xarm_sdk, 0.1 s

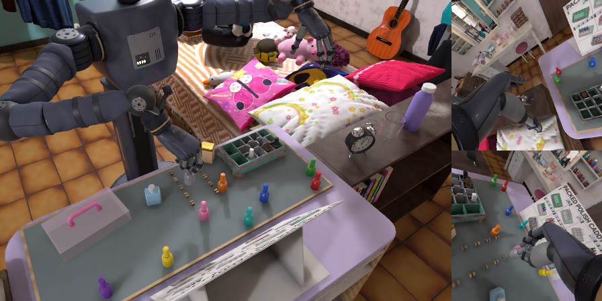R 545 -162 173, 1 0 -100, 88 47 1, 6, tips 15 36 124, 24 58 126, 6 57 125, -10 43 56, -22 42 51. L 553 301 339, 0 0 -100, -100 0 0, 96, tips 15 12 123, 21 -106 124, 4 -106 125, -13 -107 122, -28 -104 102. Base. Camera 1075 -532 831, -53 51 -68, 67 74 3
right.set_servo_cartesian([544.6, -162.4, 172.8, 179.5, 0.0, 117.9])
right.set_gripper_position(55)
right.move_thumb(14.7, 36.4, 124.4)
right.move_index(24.2, 57.6, 125.6)
right.move_middle(6.1, 57.4, 125.1)
right.move_ring(-10.1, 43.3, 55.7)
right.move_little(-21.9, 41.9, 51.0)
left.set_servo_cartesian([552.7, 301.4, 338.6, 180.0, 0.1, -90.0])
left.set_gripper_position(850)
left.move_thumb(15.1, 12.0, 123.1)
left.move_index(21.1, -105.7, 124.2)
left.move_middle(4.0, -106.2, 125.3)
left.move_ring(-12.5, -106.9, 121.5)
left.move_little(-28.1, -104.4, 102.2)
base.move(0.0, 0.0, 0.0)

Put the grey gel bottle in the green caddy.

right.set_servo_cartesian([546.9, -110.4, 172.6, 179.1, 0.2, 117.9])
right.set_gripper_position(0)
right.move_thumb(15.7, 46.0, 121.7)
right.move_index(22.9, 51.8, 123.7)
right.move_middle(5.8, 54.3, 124.3)
right.move_ring(-10.4, 42.7, 55.6)
right.move_little(-21.5, 41.9, 51.2)
left.set_servo_cartesian([552.6, 301.6, 338.6, 180.0, 0.0, -90.0])
base.move(0.2, 0.0, 0.0)
